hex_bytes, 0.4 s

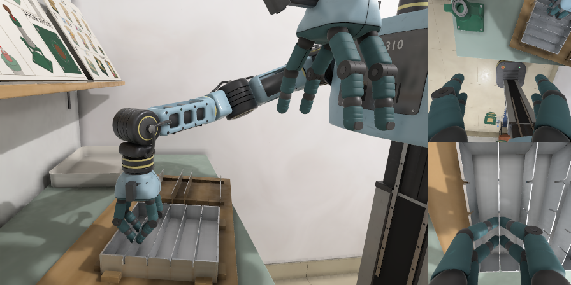R -138 307 480, 1 100 -1, 100 -1 -3, 0, tips 19 -6 129, 19 5 130, -19 5 131, -19 -6 130. L 134 25 312, 0 100 0, -25 0 97, 112, tips 19 66 131, 19 -66 131, -19 -66 131, -19 66 131. Base. Camera 354, 1 22 97, 100 -5 0

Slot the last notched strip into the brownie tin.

7FD803785800800800F3880070985180095D8AB8009908D080067A8CF800800800800800800000800800800800800800800800800800800800800800800
